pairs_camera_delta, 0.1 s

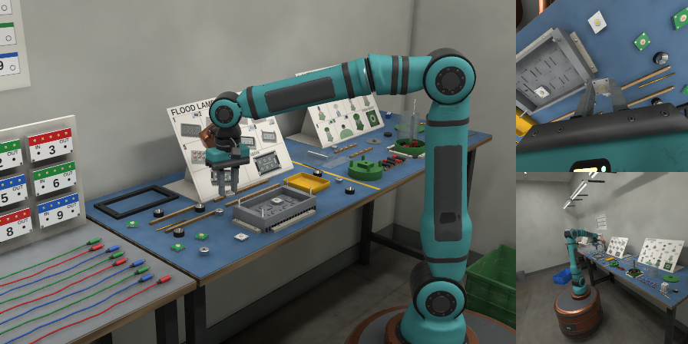R -82 49 1629, -1 94 35, -86 17 -48, 27. Base. Camera 730, 1 -93 -36

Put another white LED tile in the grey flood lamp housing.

position x=+70 y=-11 z=+13 rotation rx=+0.0 ry=-7.4 rz=-2.9 grip=-27 | base forward=+0 left=+0 turn_left=+0.0
